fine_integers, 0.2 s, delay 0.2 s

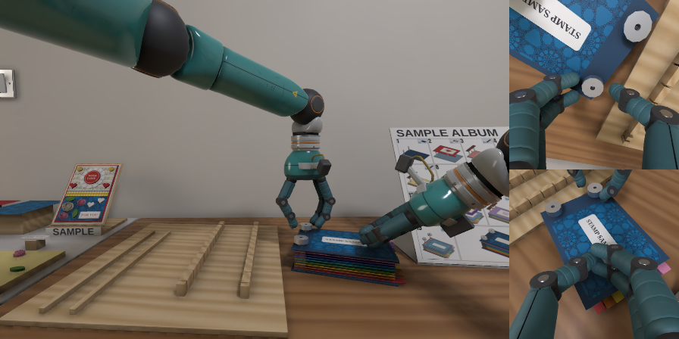R 625 134 64, 14 76 -63, 98 -18 1, 0, tips 0 -5 145, 12 4 146, -12 4 145. L 653 266 66, 0 -1 -100, -75 66 -1, 33, tips 0 26 145, 12 -25 146, -12 -24 146. Base. Head 36 4. Camera 172 53 212, 81 58 -8, 58 -81 0
62519,13406,6407,-18603,-15600,-8953,0,0,-462,14500,1151,420,14618,-1152,356,14511,65337,26646,6574,-12873,28642,-141,3350,0,2594,14534,1151,-2488,14627,-1151,-2442,14646,0,0,0,6198,770

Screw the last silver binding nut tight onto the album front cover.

62502,13302,6062,-18639,-15606,-8886,0,0,-280,14451,1151,275,14567,-1151,420,14539,65368,26652,6545,-12848,28660,-140,1987,0,1793,14533,1151,-1878,14627,-1152,-1672,14647,-4,-5,-1,6195,773
